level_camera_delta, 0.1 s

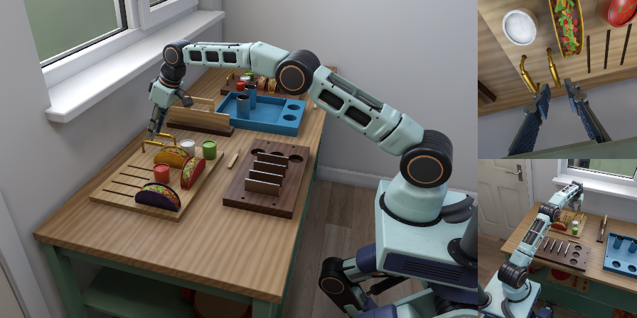R -260 592 1088, -35 93 11, -30 0 -95, 31. Base. Camera 707, 1 54 84, 100 -2 0

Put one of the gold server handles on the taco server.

R500512500500501500500 B500500500
